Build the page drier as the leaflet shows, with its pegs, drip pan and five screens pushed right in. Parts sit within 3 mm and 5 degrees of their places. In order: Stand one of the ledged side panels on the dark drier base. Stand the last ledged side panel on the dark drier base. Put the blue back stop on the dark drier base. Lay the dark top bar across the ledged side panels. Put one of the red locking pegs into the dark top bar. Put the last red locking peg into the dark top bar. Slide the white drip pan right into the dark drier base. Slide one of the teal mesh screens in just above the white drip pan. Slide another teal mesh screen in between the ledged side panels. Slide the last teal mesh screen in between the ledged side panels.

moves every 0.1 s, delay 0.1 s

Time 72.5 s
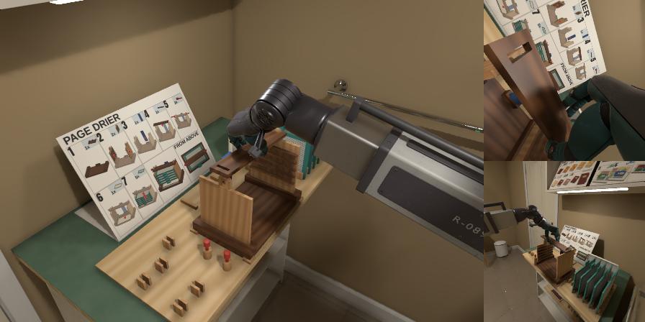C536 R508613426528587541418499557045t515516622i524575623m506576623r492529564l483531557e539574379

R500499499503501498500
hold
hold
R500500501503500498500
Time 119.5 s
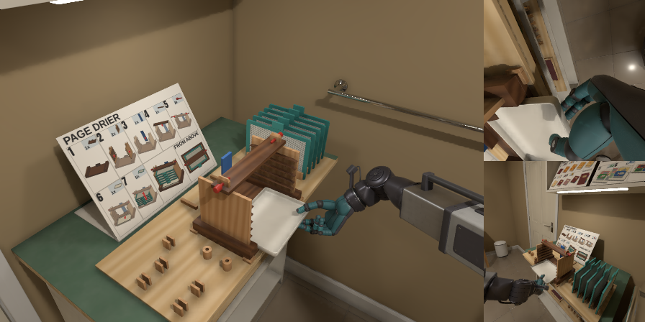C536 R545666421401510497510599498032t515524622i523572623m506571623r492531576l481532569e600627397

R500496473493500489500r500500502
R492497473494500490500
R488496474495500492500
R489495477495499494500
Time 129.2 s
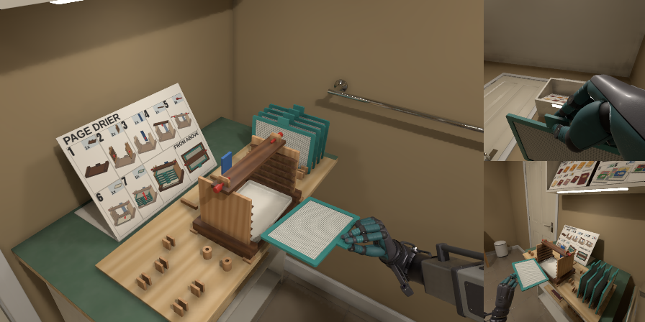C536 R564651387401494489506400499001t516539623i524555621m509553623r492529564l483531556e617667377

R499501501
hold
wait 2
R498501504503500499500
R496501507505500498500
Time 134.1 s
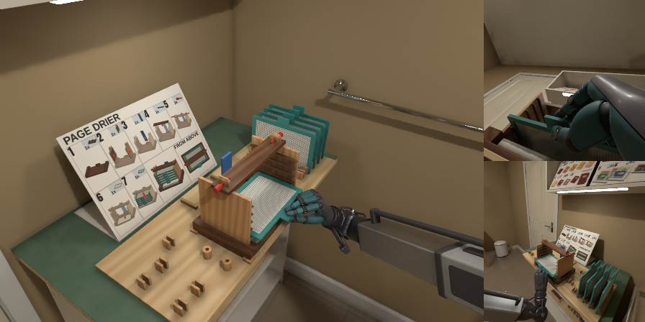C536 R534655413403499476504401489005t516536623i523557622m508555623r492529564l483531556e589671412

Rt499494499m499508500r500499505l499500505
Rt499497500i500504501r499501509l500500509
Rt499500500i500501500l500501505
Rt500501500m499500500r499502506l500501505
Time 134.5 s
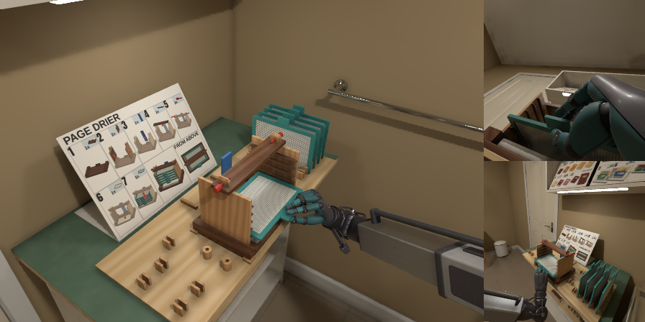C536 R534655413403499476504401489018t515530622i523563623m507563623r492529571l482531563e589671412

R501500500r499502505l500502504
R507500496t500501500r500501503
R513500491r500501502
R515499488l500500503
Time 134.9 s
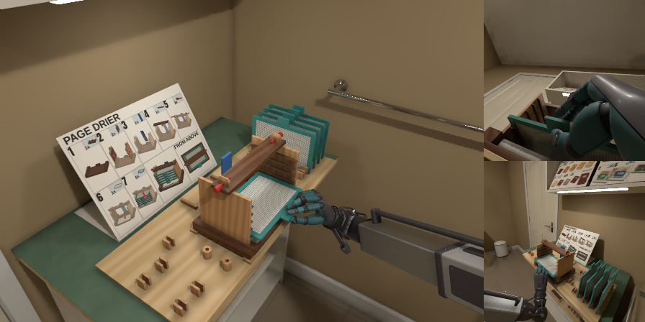C536 R536655412403499476504401489016t515532622i523563623m506563623r491531577l482533568e592671410

R513498488l500500503
R508494492r500500501
R502490498
R492492506
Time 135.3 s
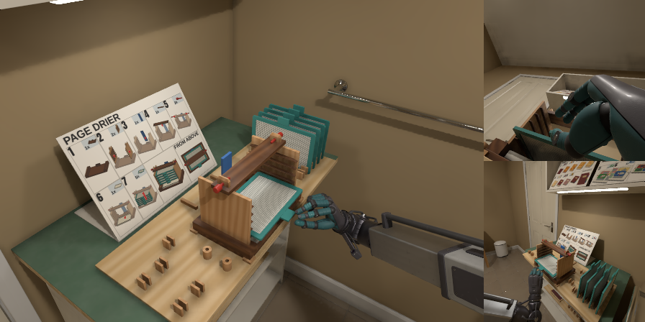C536 R541654408403499476504401489016t515532622i523563623m506563623r491531578l482532570e595669406

R484497511
R483500512r500500499
R486500510
R490500507
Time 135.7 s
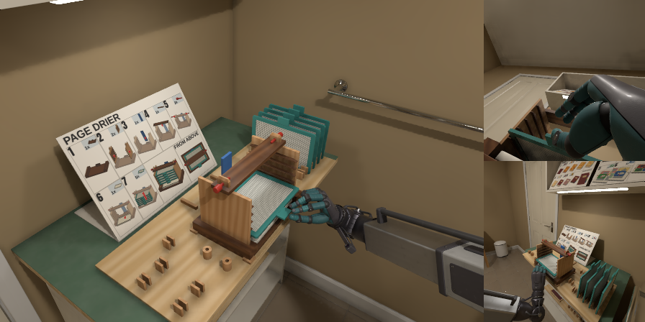C536 R536652411403499476504401489016t515532622i523563623m506563623r491531579l482532570e591668410

R494501504
R497501502
hold
hold
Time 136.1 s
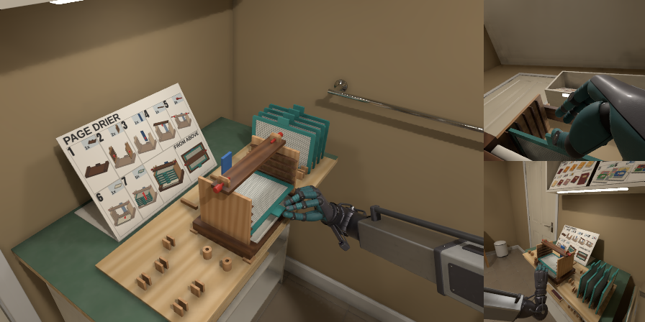C536 R533652413403499476504401489016t515532622i523563623m506563623r491531579l482532570e589668411

hold
R510497497496503498500
R521493497491507497500
R527486511483514495500
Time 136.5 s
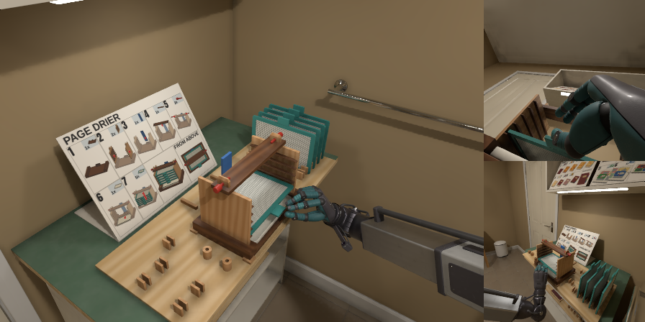C536 R536651412402500479502400492016t515532622i523563623m506563623r491531579l482532570e590667410

R525479529476520493500
R525473543472524492500
R524471549471525493500
R520471553471526494500
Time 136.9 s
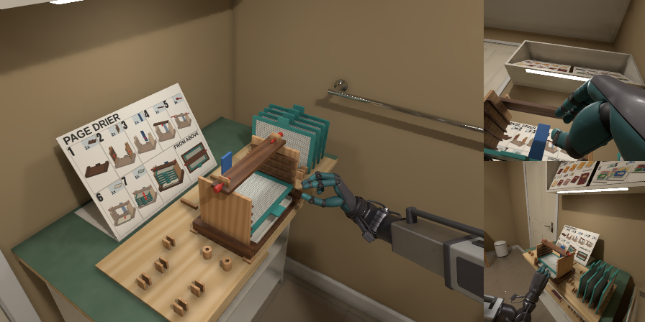C536 R548641429401509509495405532016t515532622i523563623m506563623r491531579l482532570e606653397

R512472556470526495500
R500473558470526495500
R489474560470526495500
R482473560470526494500
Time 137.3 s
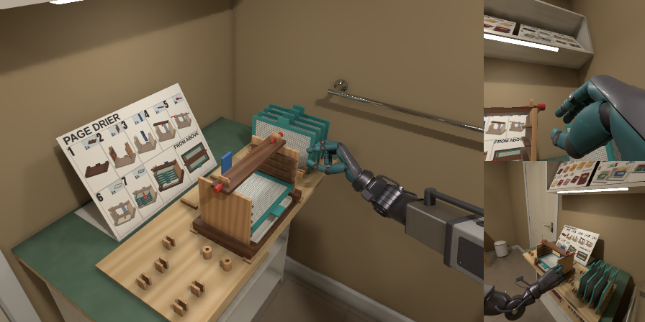C536 R549630453410526535506427568016t515532622i523563623m506563623r491531579l482532570e602633397

R480472559470526494500
R480473556470526495500
R481477554471526496500
R480485549470526496500
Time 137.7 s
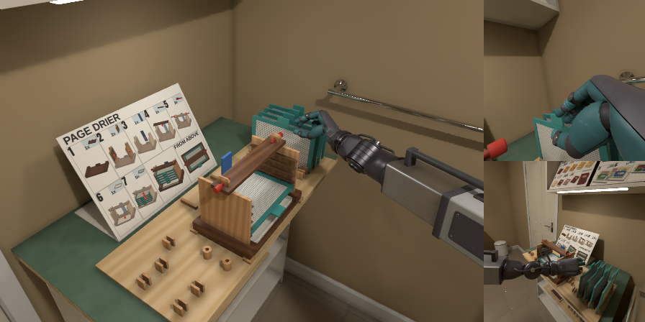C536 R541622477428549548530459586016t515532622i523563623m506563623r491531579l482532570e583609407

R481492544471524496500
R482502530477520497500
R487506518483514497500
R493505508490508498500
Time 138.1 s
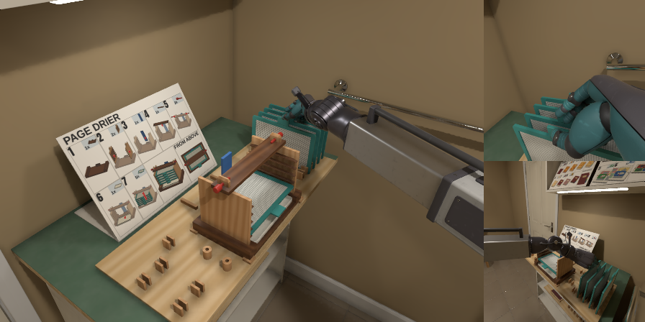C536 R536622490443568546553487584016t515532622i523563623m506563623r491531579l482532570e565595420

hold
hold
hold
hold
R499512501
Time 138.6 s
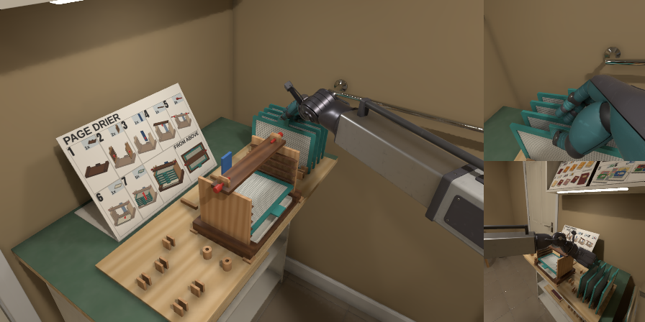C536 R535623490445570545555490583016t515532622i523563623m506563623r491531579l482532570e563594422

R499523502t500502500i500499500m500498500
R499520502t500505500i500496499m500495500
hold
R500501500t500505500m500495500
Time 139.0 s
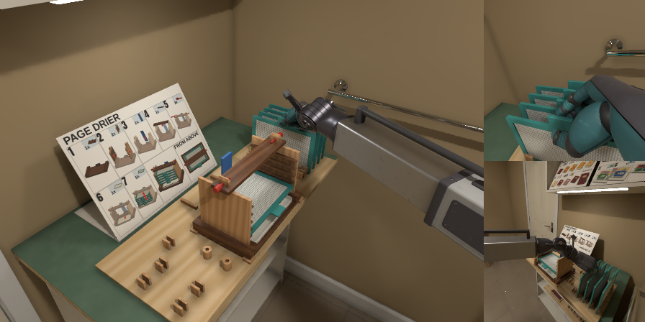C536 R535629491445570545555490583010t515535622i523561622m506560623r491531579l482532570e563600422

Rt500504500m500495500
Rt500504500i500501501m500495500
Rt500500499m500499500
Rt500499499
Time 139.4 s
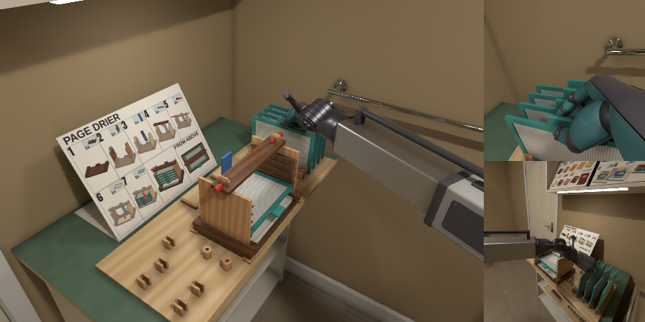C536 R535629491445570545555490583005t515538623i523560622m507556624r491531579l482532570e563600422

Ri500498499
Ri500496499m500500499
Ri500498499
Ri500501501
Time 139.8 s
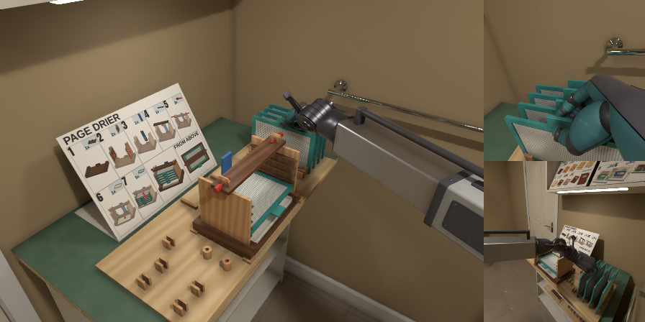C536 R535629491445570545555490583006t515537622i523558622m506557623r491531579l482532570e563600422

Rt500499500
hold
Ri500499499
Ri500496499
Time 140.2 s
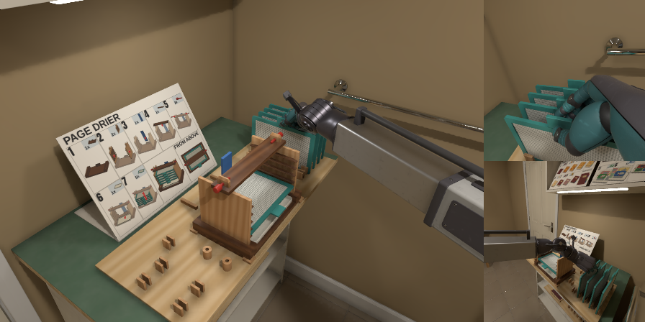C536 R535629491445570545555490583007t515536622i523560622m507557623r491531579l482532570e563600422

Ri500498499
Ri500502500
hold
Ri500503501
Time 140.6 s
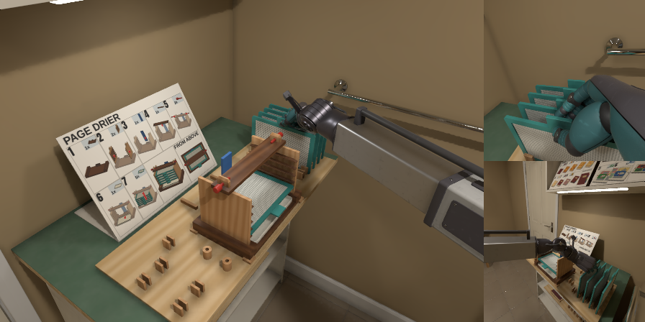C536 R535629491445570545555490583006t515536622i523558621m507557623r491531579l482532570e563600422

Ri500502501
hold
Ri500499500
hold
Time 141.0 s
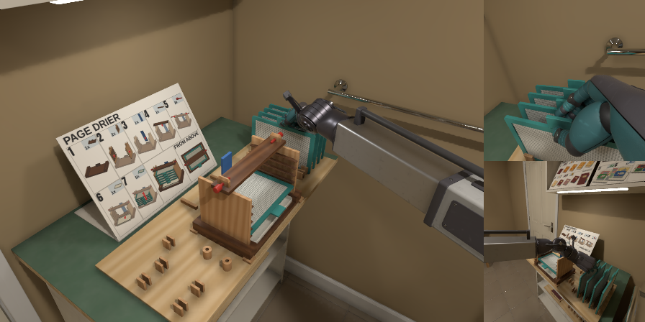C536 R535629491445570545555490583008t515536622i524561623m507557623r491531579l482532570e563600422

Ri500498499
R499500499i500497499
R498500498
Ri500501500
Ri500502501
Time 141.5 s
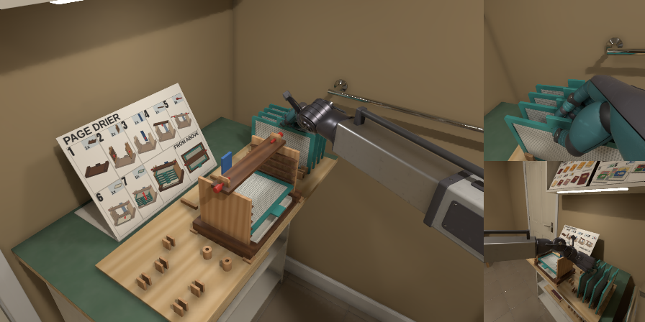C536 R535629490445570545555490583006t515536622i524558622m507557623r491531579l482532570e562600422

hold
hold
Ri500498499
Ri500496499
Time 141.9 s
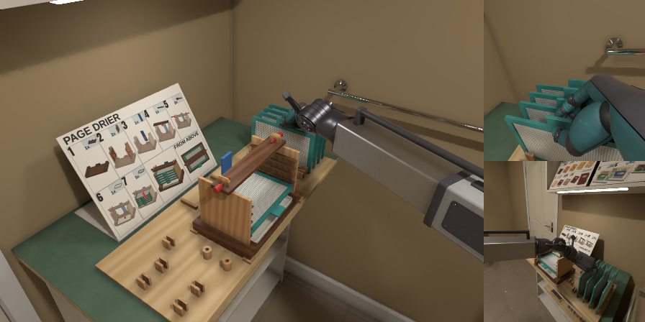C536 R535629490445570545555490583006t515536622i524557622m507557623r491531579l482532570e562600422

Ri500498499
Ri500502500
hold
Ri500503501
Ri500502501
hold
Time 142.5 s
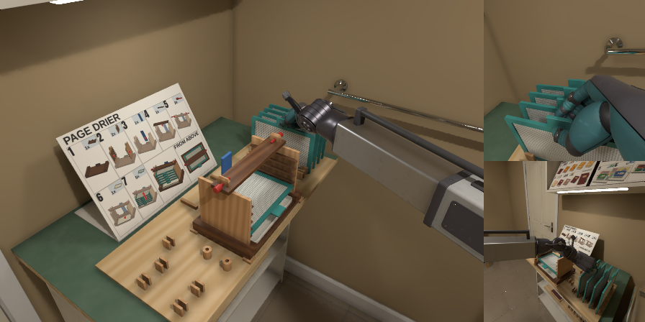C536 R535629490445570545555490583007t515536622i524560622m507557623r491531579l482532570e562600422

Ri500499500
Ri500497499
Ri500496499
hold
Ri500501500
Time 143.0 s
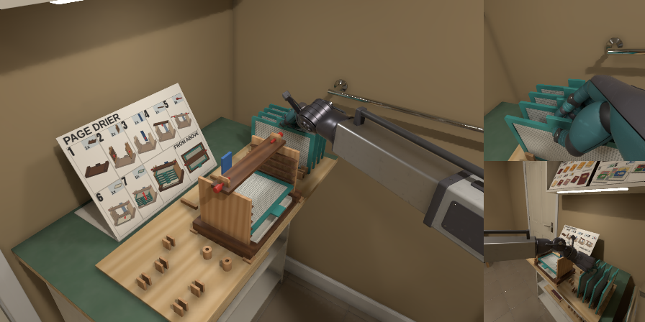C536 R535629490445570545555490583006t515536622i524557622m507557623r491531579l482532570e562600422

hold
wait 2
Ri500501500
Rt501506498i500503500m500497499r500500499
Rt502514495i499498500m499493497r500499496l501499497
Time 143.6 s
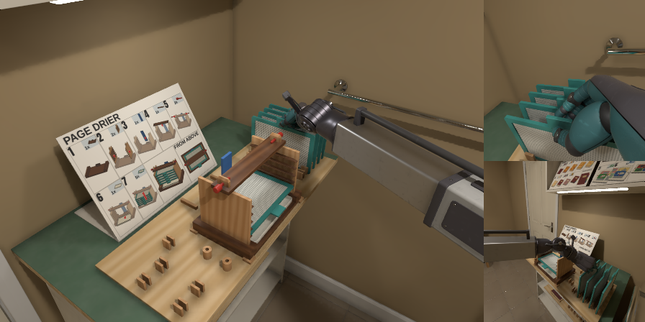C536 R535629490445570545555490583007t515536622i524559622m507557623r491531579l482532570e562600422

Rt500502501i500502501m500497501r500500499l500500501
Rt500494502m500507501
Rt500492502m500507500
Rt500493500m500508499
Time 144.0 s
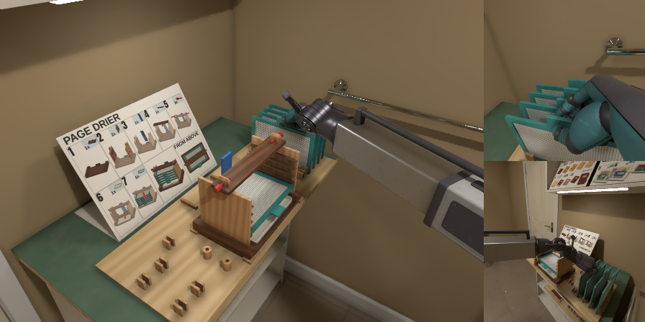C536 R535629490445570545555490583011t515535623i523561623m507561623r491531578l482532570e562600422

Rt500498499m500502499
Rt500501499m500499500
hold
Rt500505500i500496499m500498500
Ri500495499m500495500
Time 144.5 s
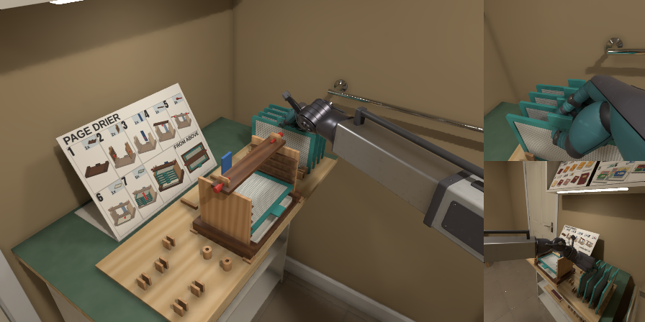C536 R535629490445570545555490583013t515533622i524562623m506562623r491531578l482532570e562600422

Rt500504500i500496499m500495500
Rt500504500i501500500m500495500
Rt500504500i500498499m500495500
Rt500502500i500501500m500495500
